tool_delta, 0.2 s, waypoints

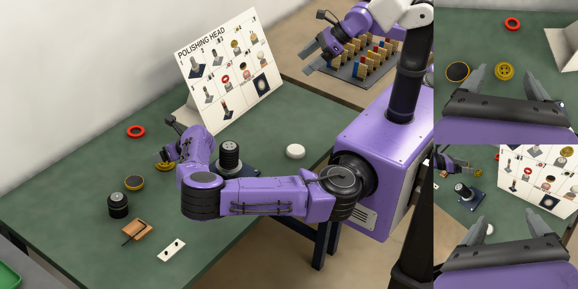R 282 959 1578, -71 71 -3, -3 0 100, 82. L -127 1139 1357, -42 68 60, 82 0 58, 80. Base. Camera 1215, 1 63 78, 100 -1 0

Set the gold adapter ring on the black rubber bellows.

R500500500501500500500 L490497539478501519500 B500500500
